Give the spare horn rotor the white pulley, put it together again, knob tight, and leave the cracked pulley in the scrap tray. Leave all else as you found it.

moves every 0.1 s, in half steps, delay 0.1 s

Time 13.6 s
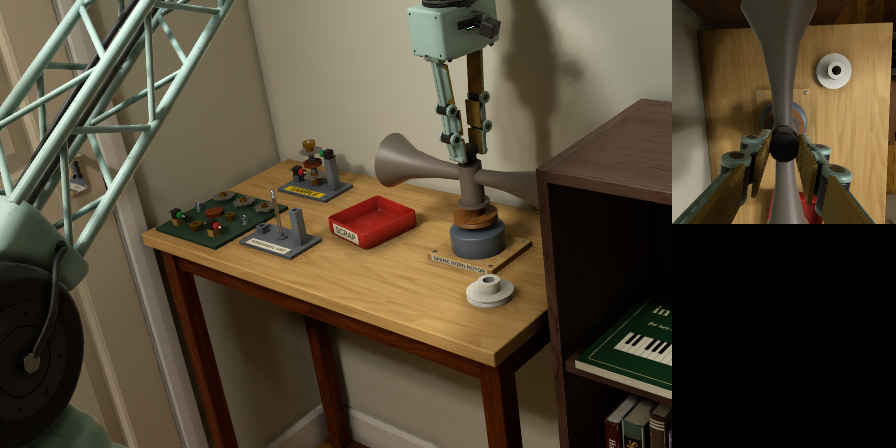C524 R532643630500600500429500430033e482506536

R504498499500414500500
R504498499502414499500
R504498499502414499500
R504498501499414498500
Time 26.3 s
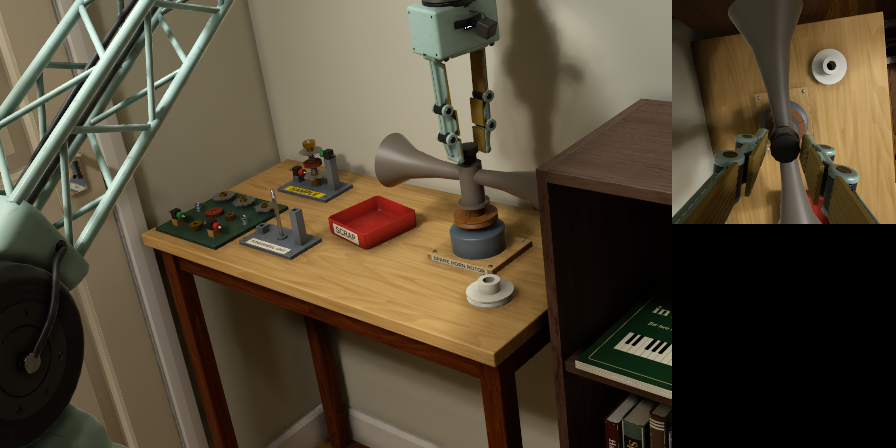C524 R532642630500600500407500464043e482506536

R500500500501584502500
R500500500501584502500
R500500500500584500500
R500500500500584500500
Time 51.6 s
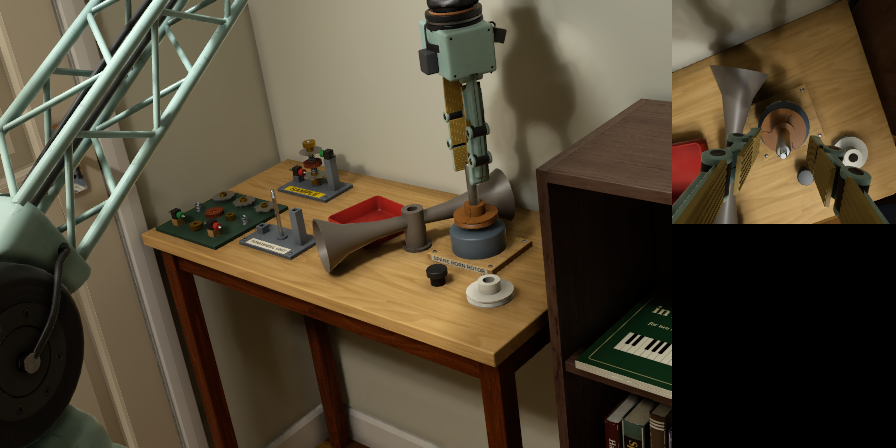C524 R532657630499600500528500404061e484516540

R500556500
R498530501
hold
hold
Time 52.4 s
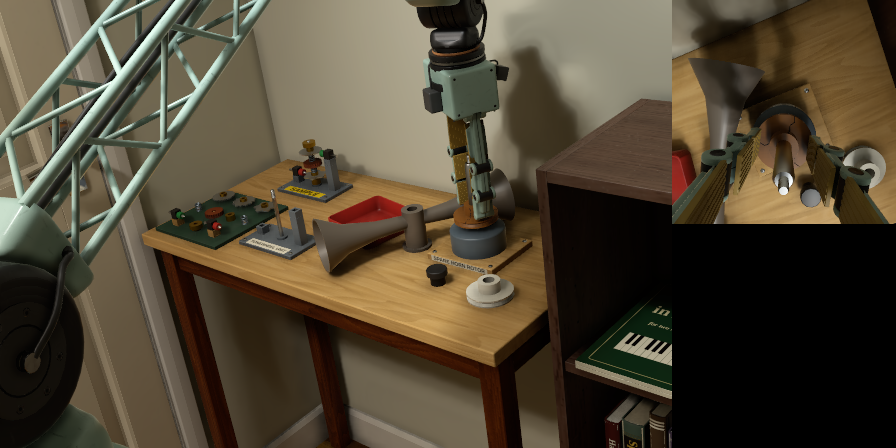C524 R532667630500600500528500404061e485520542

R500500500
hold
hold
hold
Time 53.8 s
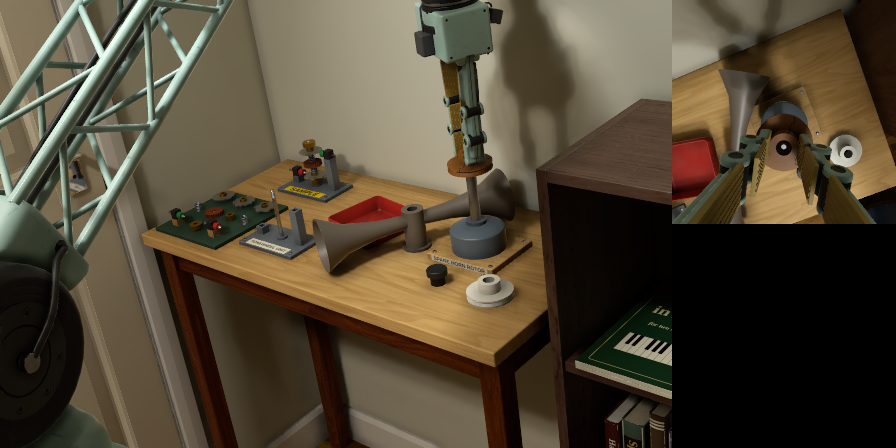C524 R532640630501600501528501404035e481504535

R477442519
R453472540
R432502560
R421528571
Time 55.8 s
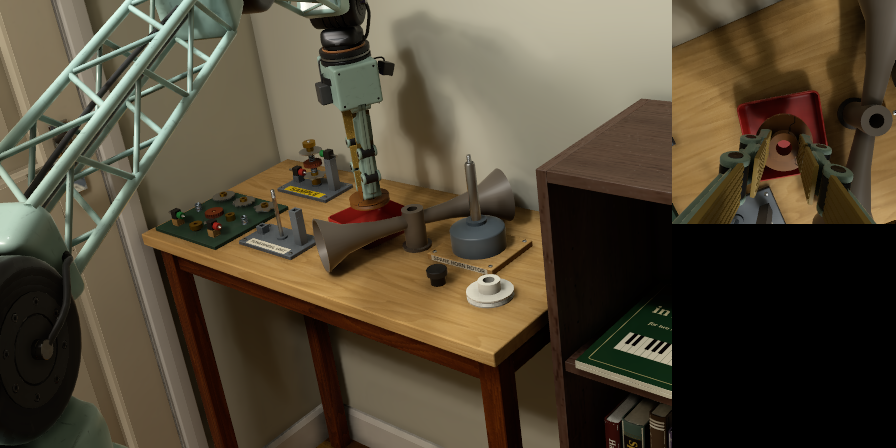C524 R487669669500600500528500404035e457545561

R500542500
R500558500
R500552500
R500542500
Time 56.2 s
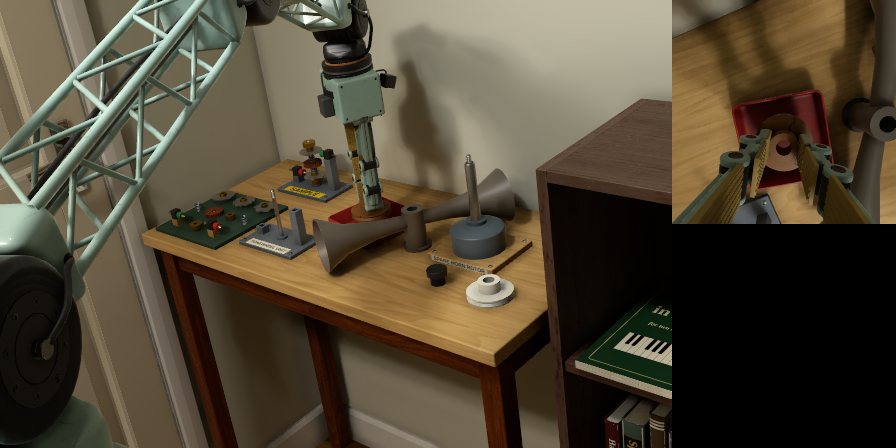C524 R487678669500600499528499404035e457552563

R501530502
R500512500
hold
hold
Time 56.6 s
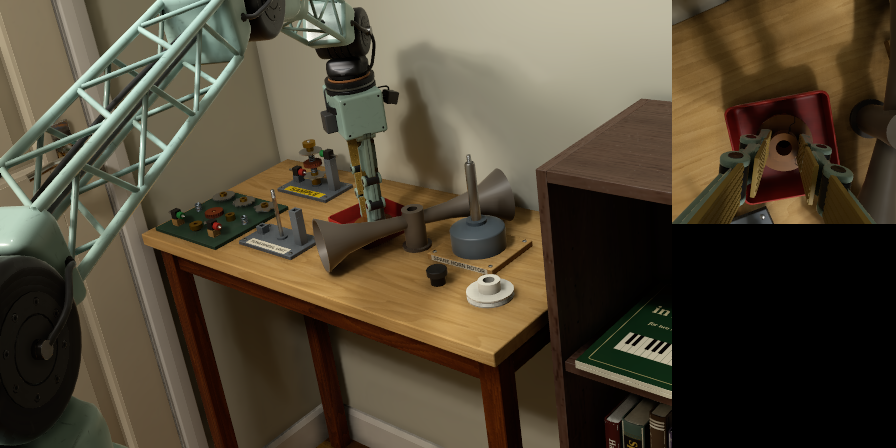C524 R487683669500600500528500404035e457554563

hold
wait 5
R500502500500500500513
hold
hold
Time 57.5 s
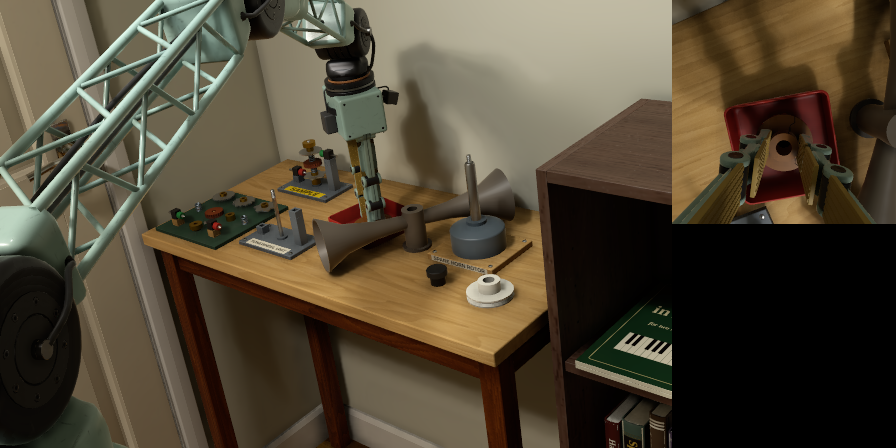C524 R487683669500600500528500404038e457554563

hold
R499484498
R501458497500498500500
R510434481500496500500
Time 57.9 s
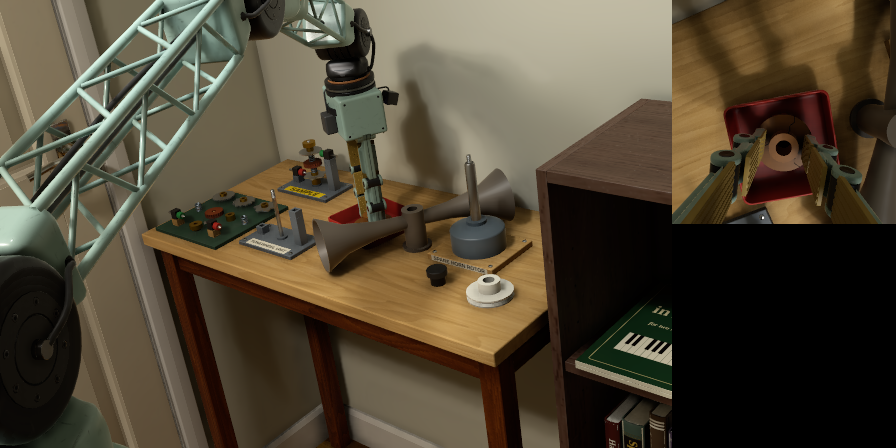C524 R486682668500600500528500404048e457551563

R524426460500496500500
R536436436501496502512
R546446420499494503500
R551462412496494501500
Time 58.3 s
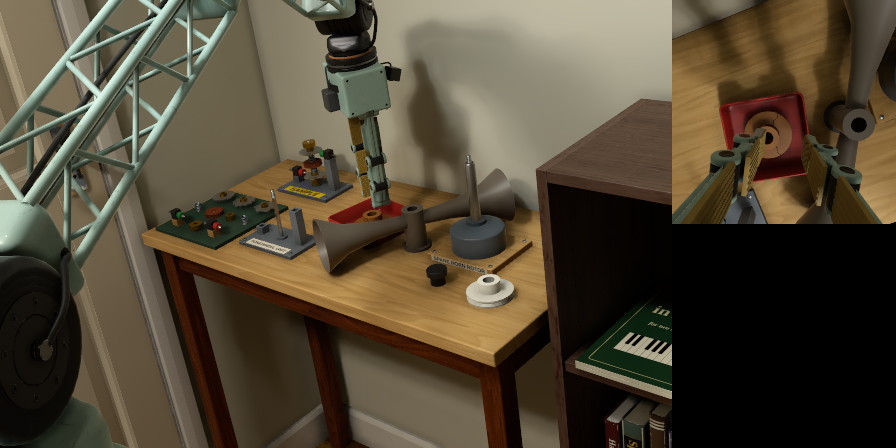C524 R491669661501600501530501405048e459534558

R552472407496494501500
R553480405
R555486404496496501500
R555492404496494499500
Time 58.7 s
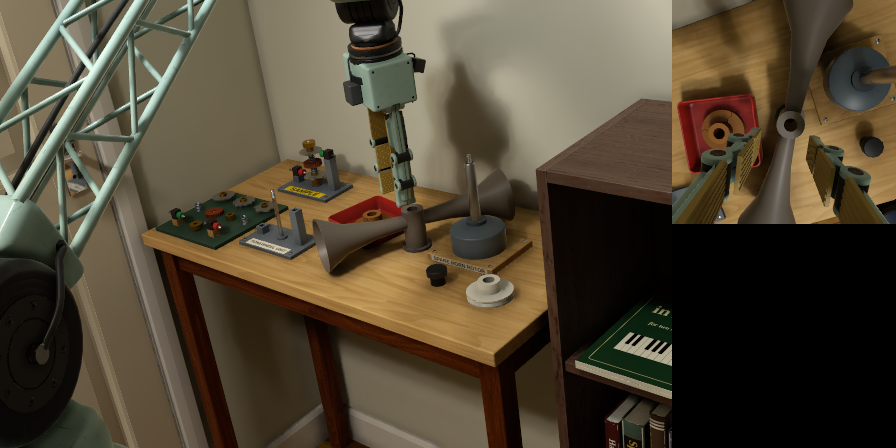C524 R501662642500600502534502406060e466514547

R557496403496494499500
R555500404496494499500
R555506404
R555512404496496499500
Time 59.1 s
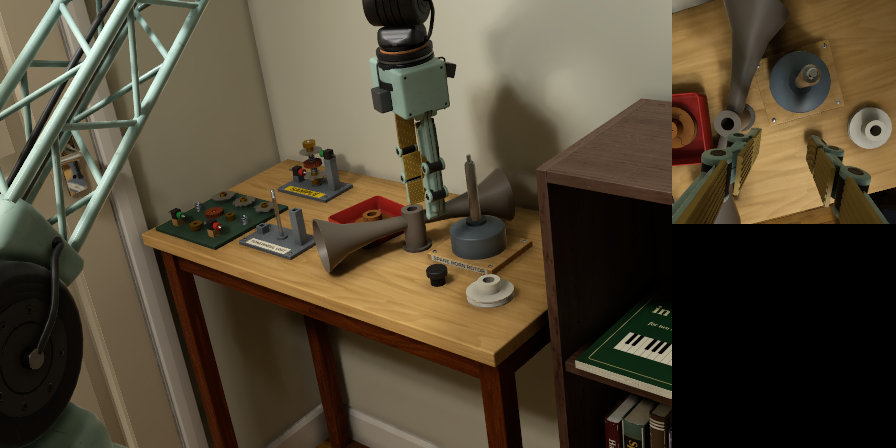C524 R514662620500600502539502408060e476500535

R555516406496494499500
R554524408496494501500
R549536412498494501500
R541544426497496499500
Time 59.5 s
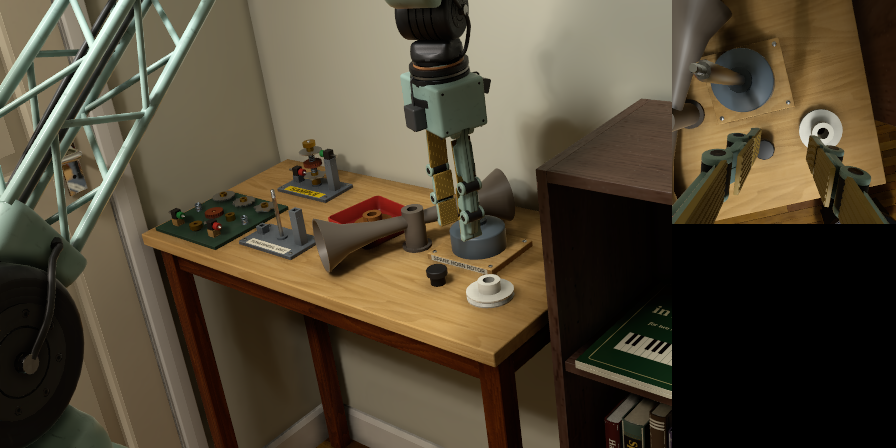C524 R525666600499600501542501409060e485496527

R527546450
R515538476496498499500
R506522492
hold
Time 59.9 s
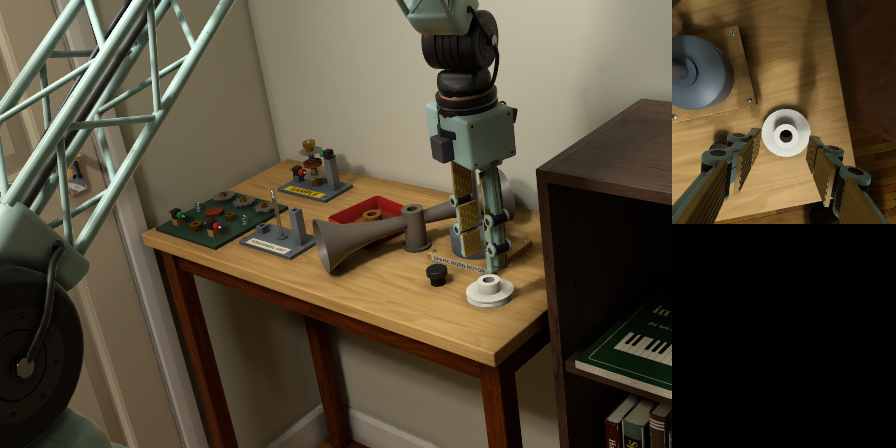C524 R531674591499600501544501410060e490499527

R498498501499500498500
hold
hold
R501524502
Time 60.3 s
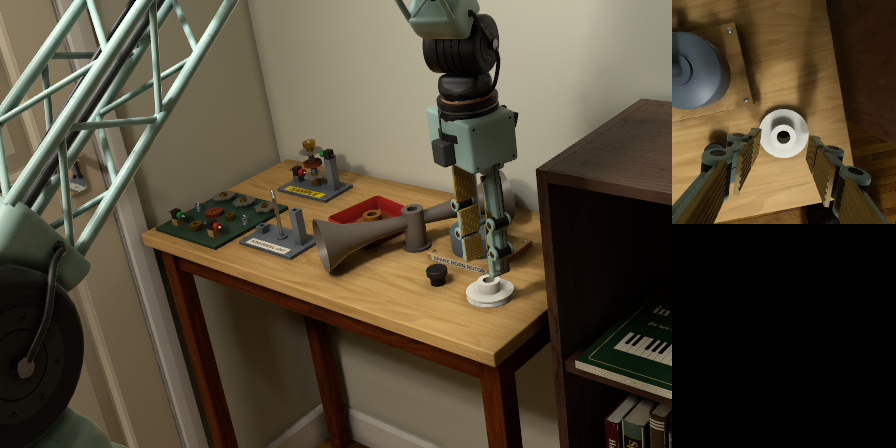C524 R530674591500600500544500410060e490499527

R503548501
R503554501
R500538500
R500516500
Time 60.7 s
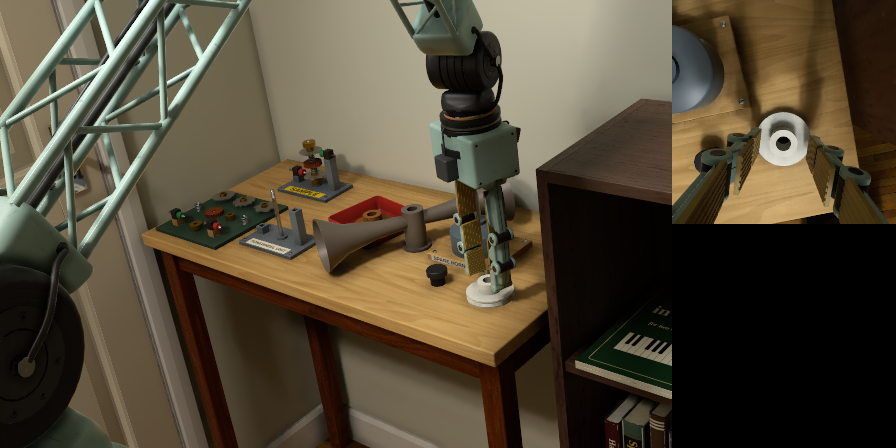C524 R531683591500600499544500410060e492506530

R500508500
hold
R500500500500500500467
hold
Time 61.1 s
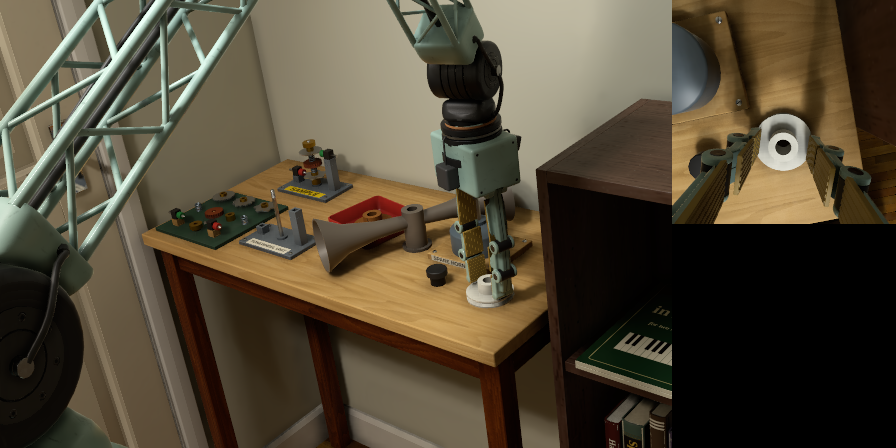C524 R531684591500600500544500410060e492506530

hold
hold
hold
hold
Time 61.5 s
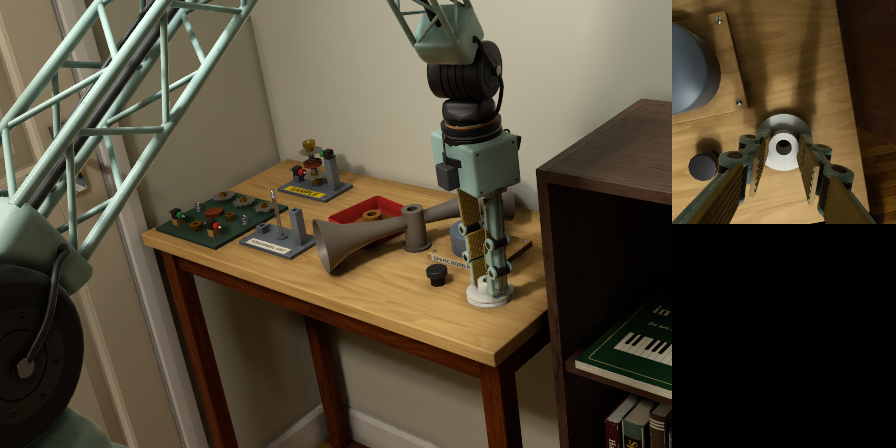C524 R531684591500600500544500410035e492506530

hold
hold
R500468500500502500490
R499434503
R499400509500502500500
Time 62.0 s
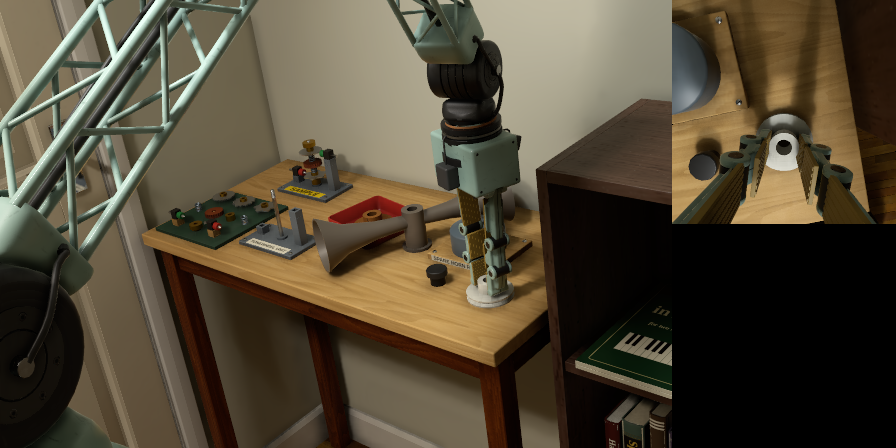C524 R531681591500600500543500410035e490502528

R500392517500504500500
R503390531498504501500
R503392544498504501500
R502402559499504503500
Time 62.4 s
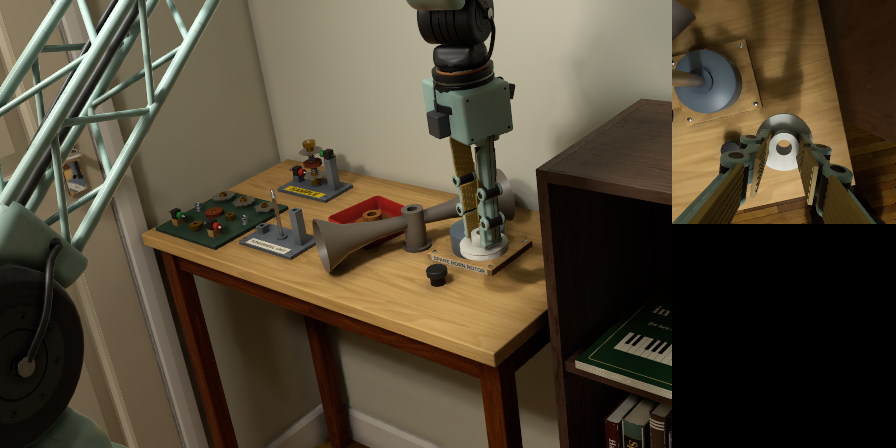C524 R531661595501600501542501409035e486492524

R502408571498504501500
R502418582500504500500
R501430591500504500500
R503448597502504499500
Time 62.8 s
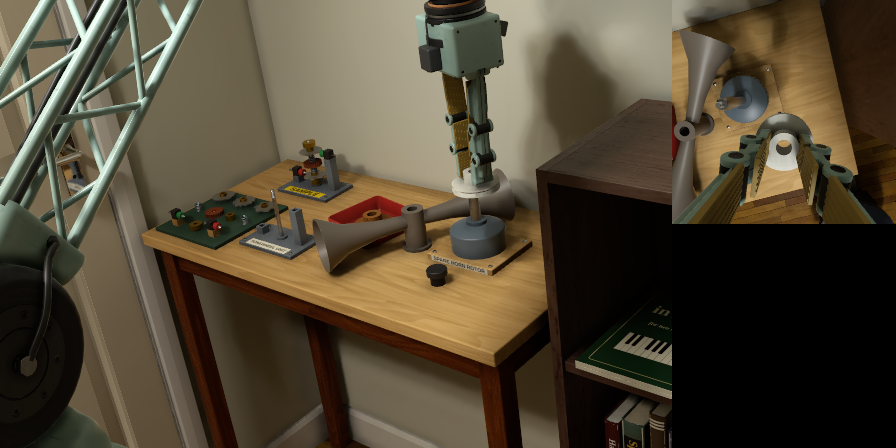C524 R531639611500600499538499408035e481491526

R503464597
R502496576502502499500
R502518548
R502522523504502501500
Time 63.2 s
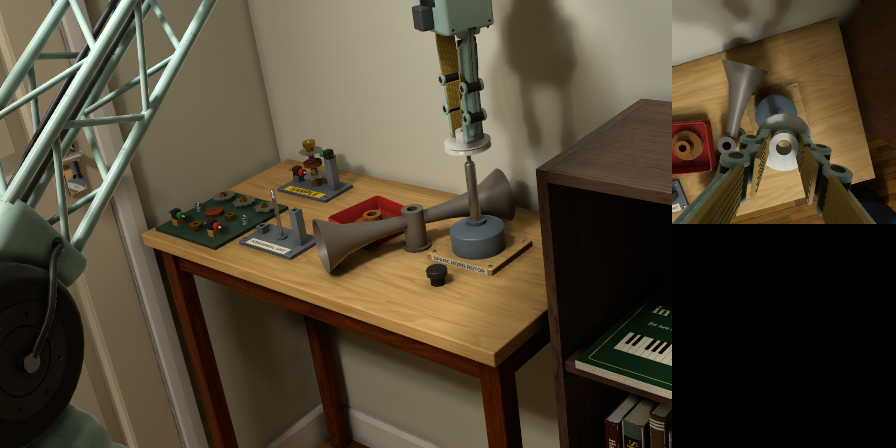C524 R532633628500600498537498407035e481503534

R501510508
hold
hold
R500522500
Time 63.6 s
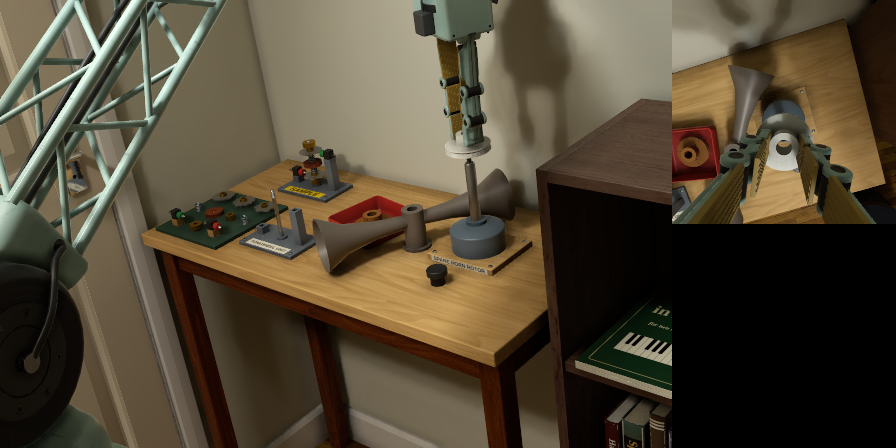C524 R532635629500600500536500407035e481503534

R501542502
R501556502
R500552500
R500570500
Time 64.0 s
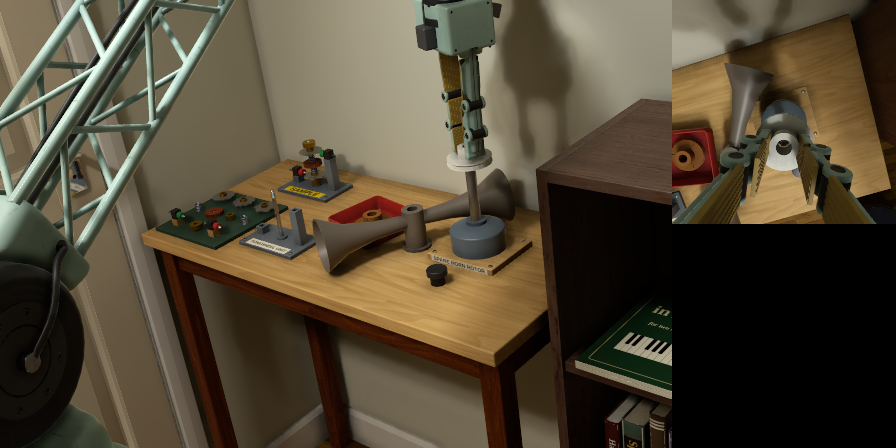C524 R532643630499600499536500407035e482507536

R500592500
R502596499
R500580500
R500554500
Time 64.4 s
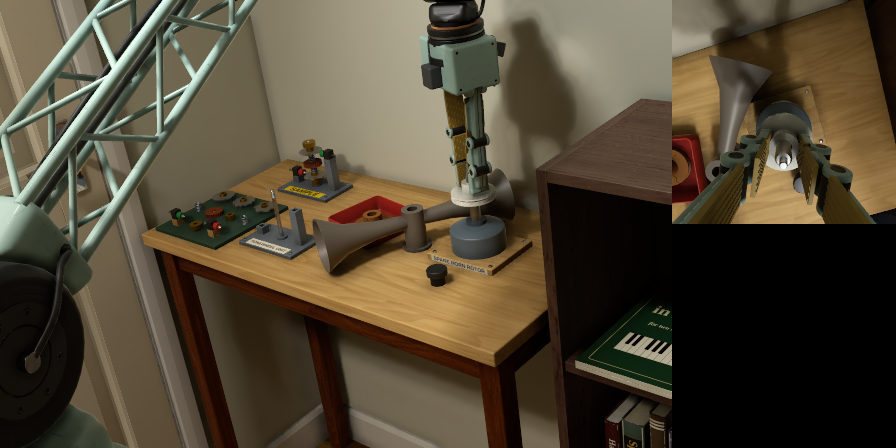C524 R532661630499600499536500407035e485518541

R500536500
hold
R500502500
hold
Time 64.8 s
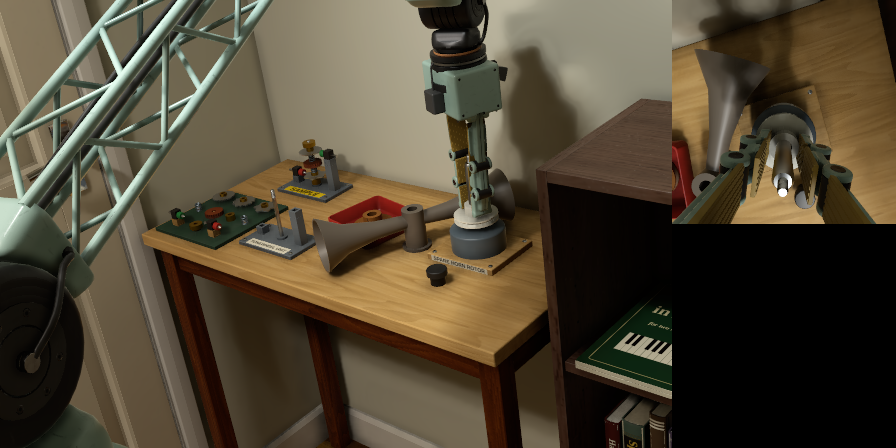C524 R532668630500600500536500407035e485520541

hold
R500502500500500500526
hold
hold
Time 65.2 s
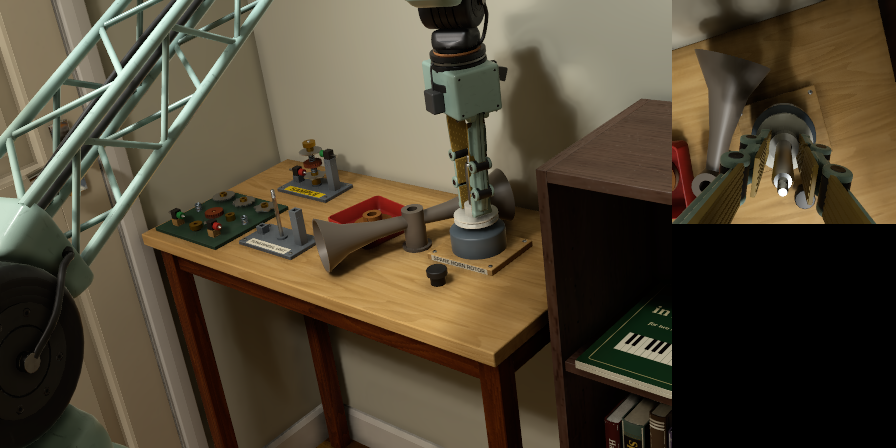C524 R532668630500600500536500407042e485520542

hold
hold
hold
R500484500
R500458500
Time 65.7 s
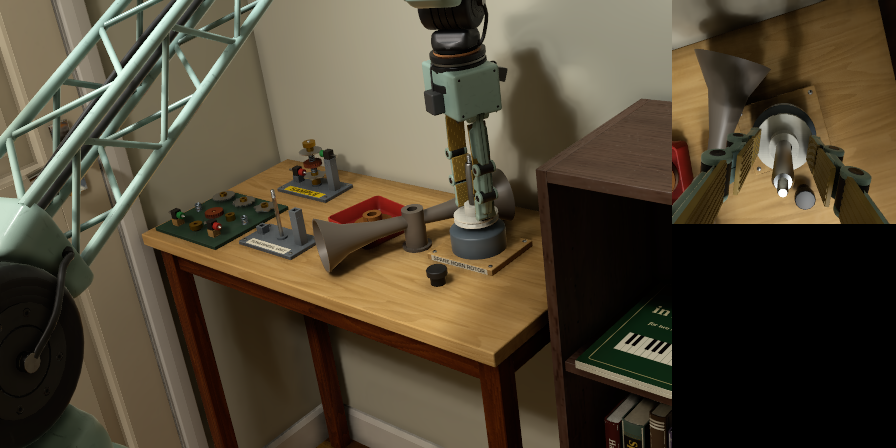C524 R532668630500600500536500407061e485520542

R500428500500502500500
R500408500500504500500
R494400502500504500500
R488398508498504501500
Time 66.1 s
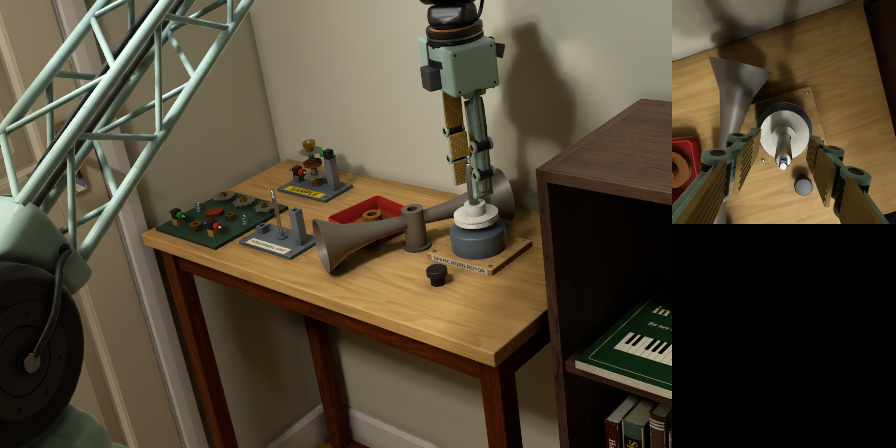C524 R532652630500600501534501406061e483509537

R476416515
R463442522498502501500
R451478528498502501500
R440512534498504501500
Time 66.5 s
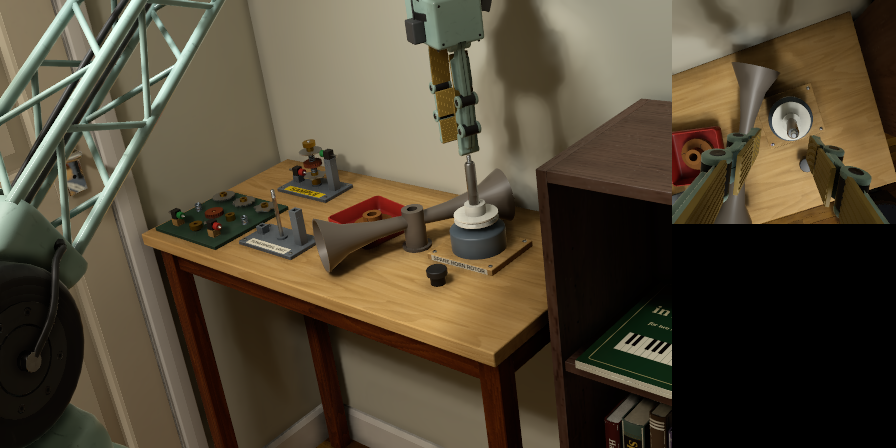C524 R526637633500600501532501405061e477503537

R436548540
R436568540500504500500
R442578534
R449586529502504499500
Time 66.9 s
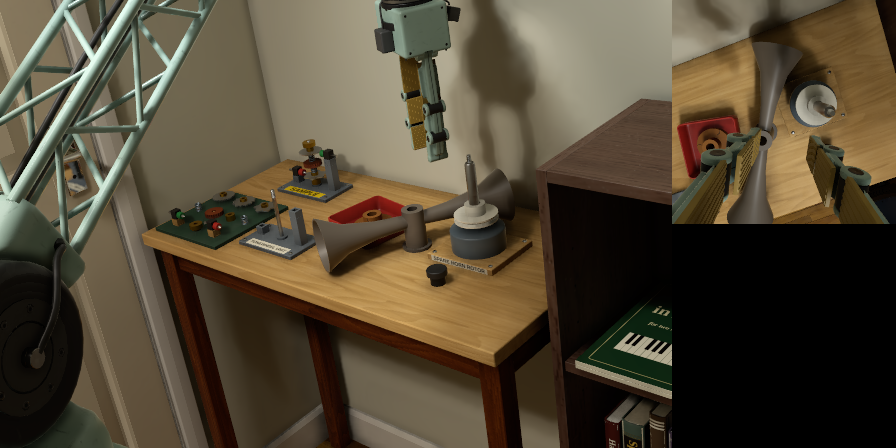C524 R515644640500600499530499405061e472509542

R459580523
R474566516503502501500
R487542507
R497520503
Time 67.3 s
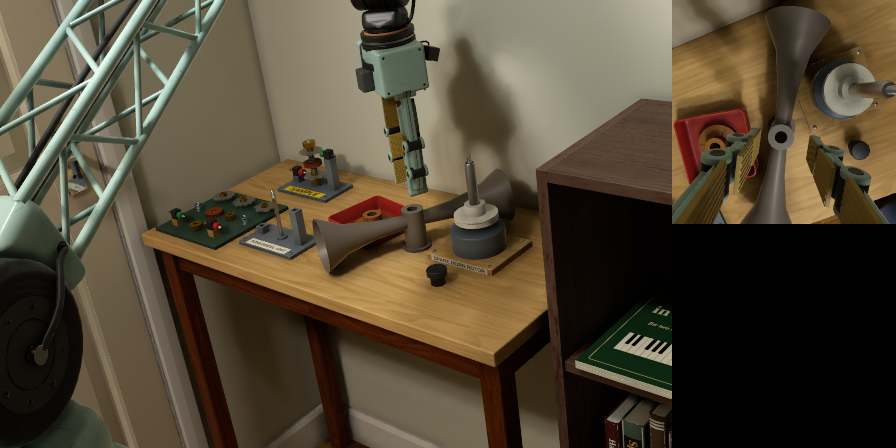C524 R506662645500600499528499404061e468520549

hold
hold
hold
R500520500
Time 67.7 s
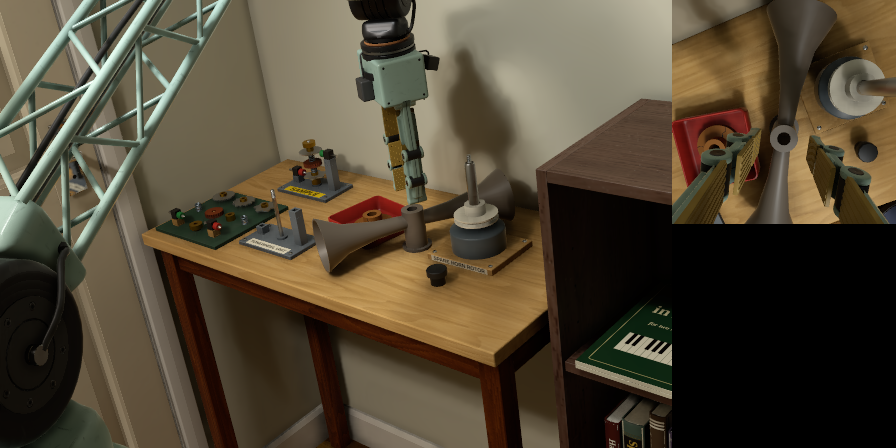C524 R505663645500600500528500404061e468520549

R500540500
R500554500
R500548500
R500536500
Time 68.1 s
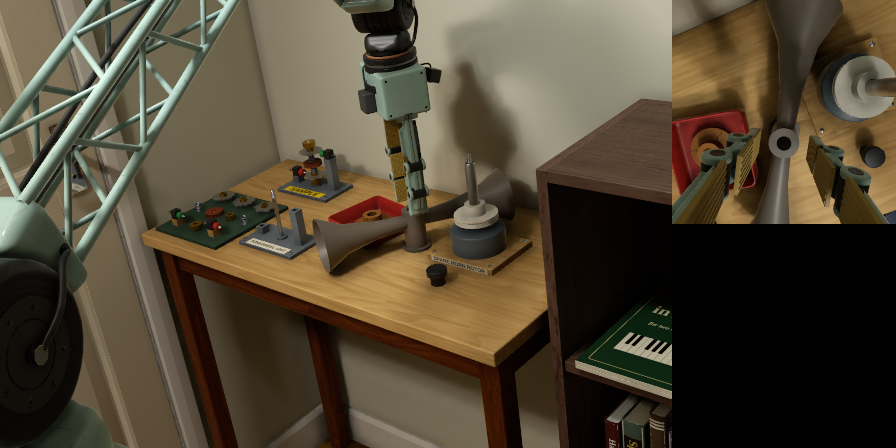C524 R505671645500600500528500404061e469526551

R500528500
R500514500
hold
hold
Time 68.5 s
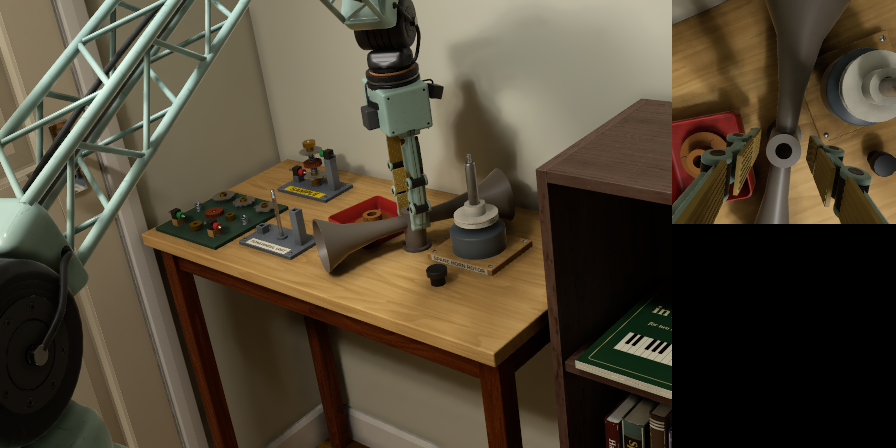C524 R505676645500600500528500404061e470528552

R500498500500500500467
hold
R500500500
hold
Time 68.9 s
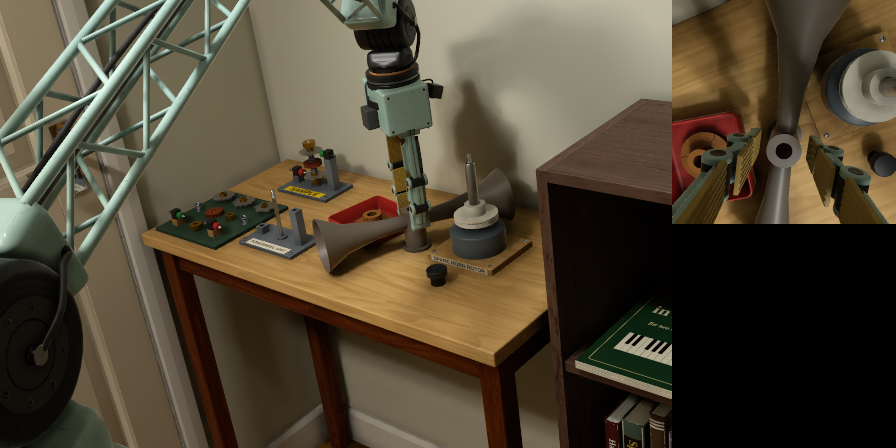C524 R505676645500600500528500404056e470528552

hold
hold
hold
hold
R500472500500504500500
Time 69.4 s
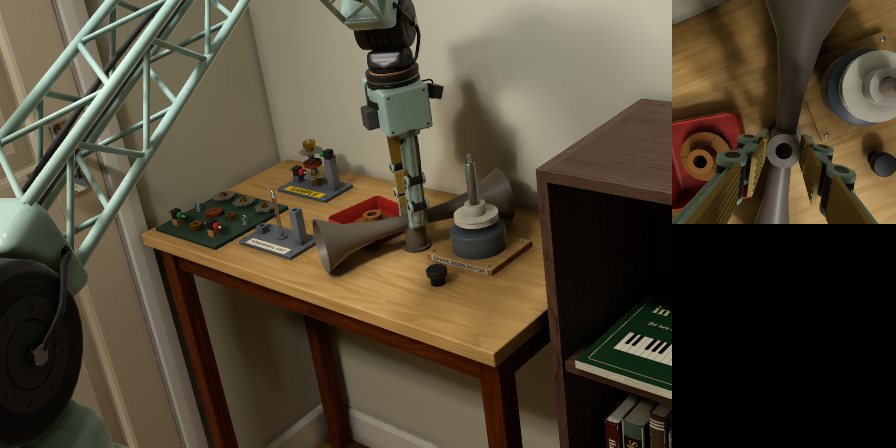C524 R505676645500600500528500404039e470528552

R500444500500510500500
R500416500500520500500
R502410499500530500500
R505408496498536501500
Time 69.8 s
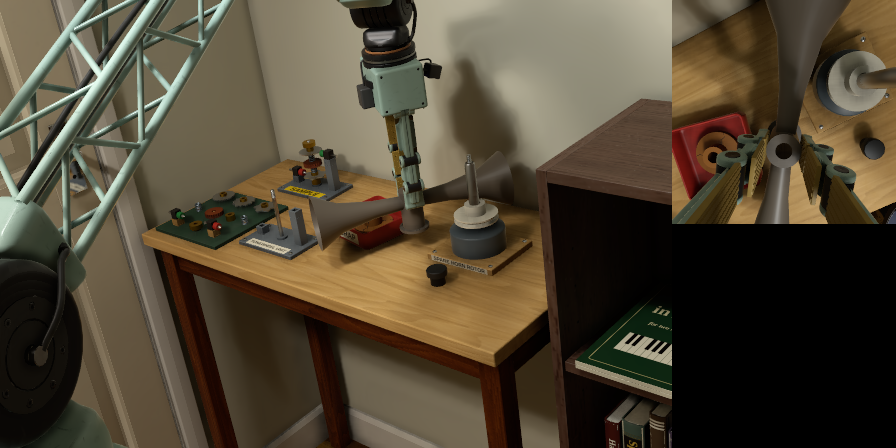C524 R505662645500600501514501401039e468518549

R507406495498536501500
R511410494498536501500
R514412493498536501500
R519412489498536501500
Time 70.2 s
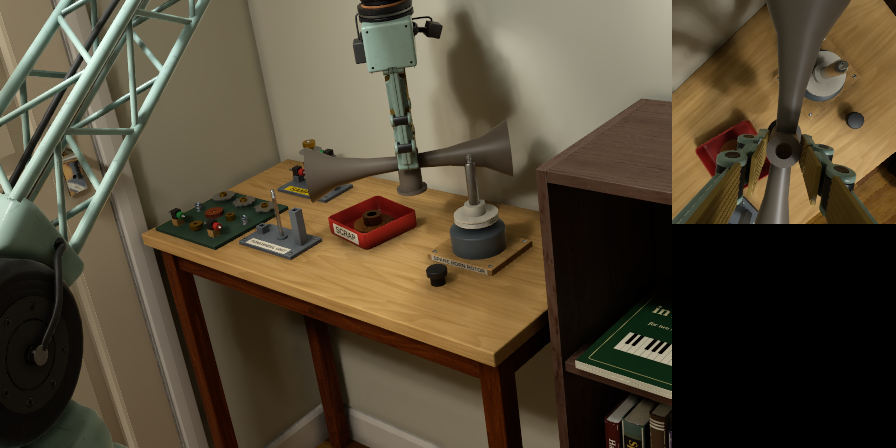C524 R507643644500600500487500401039e468508544

R525414487500534500500
R532418482500534500500
R541424477500536500500
R551440469499536503500
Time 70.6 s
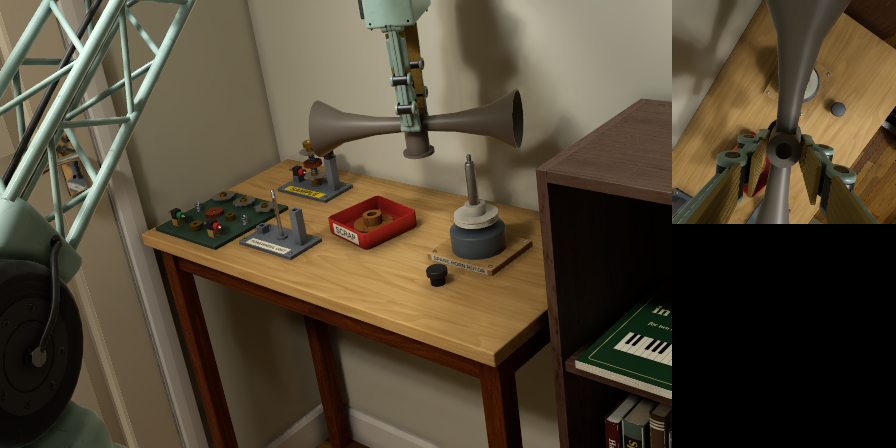C524 R514626640501600501462501408039e470500538

R563456462499536503500
R570484458498534501500
R568510459498534501500
R553532470499530498500
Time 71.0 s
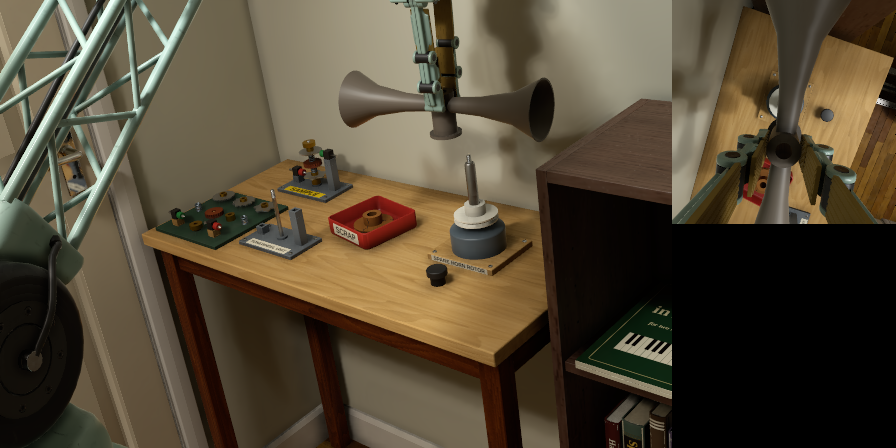C524 R527622632499600500439500421039e478497533

R534538482499524498500
R514526491
R503510497499504498500
hold
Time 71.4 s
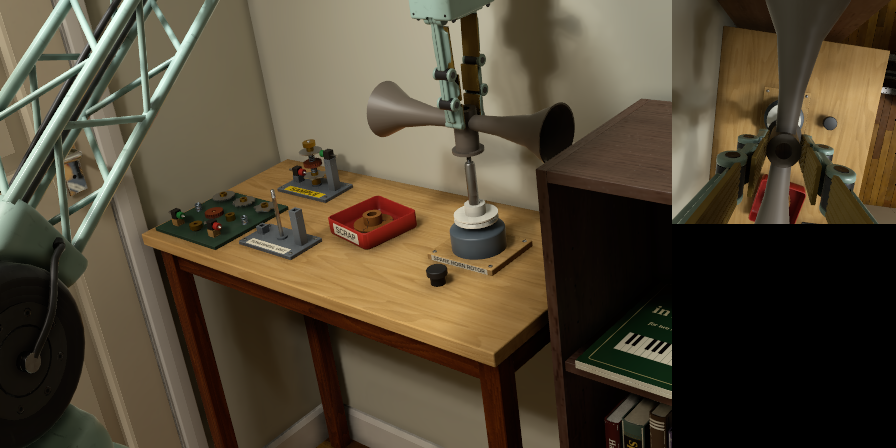C524 R532627629499600500431500428039e480499532

hold
R498518501
R500534500
R501544502
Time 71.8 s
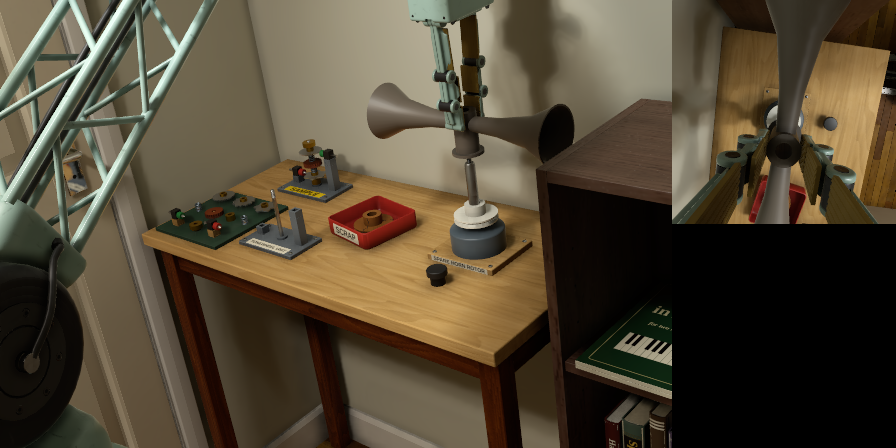C524 R532631629500600500431500428039e481501533

R501540502
R500552500
R500568500
R500566500
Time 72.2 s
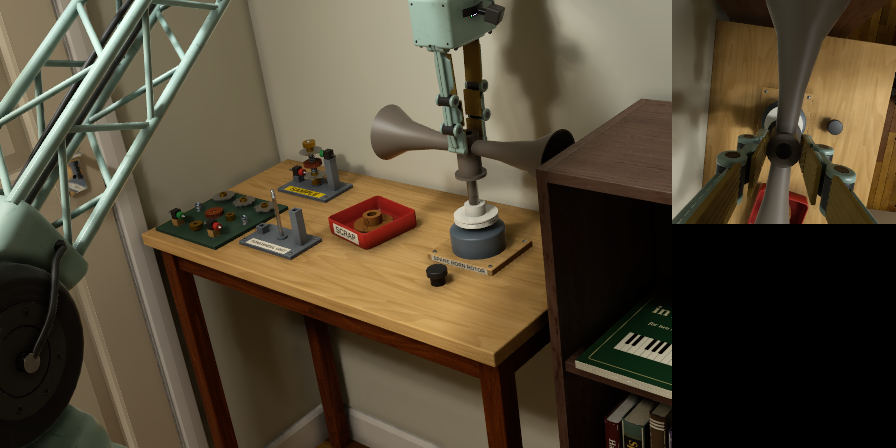C524 R532642630499600500431500428039e482506536

R500552500
R500536500
R500522500
R500510500
